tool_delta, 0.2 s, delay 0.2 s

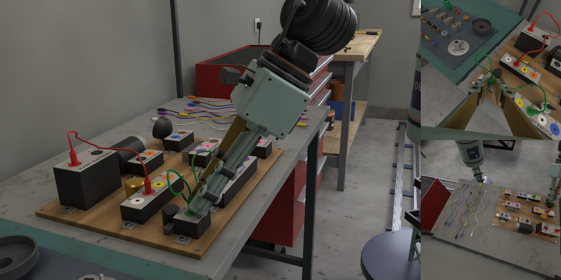R -28 321 595, -55 83 -3, -8 -1 100, 22. Base. Camera 397, -2 34 94, 100 5 0

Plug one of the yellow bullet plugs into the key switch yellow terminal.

R504502453 B500500500
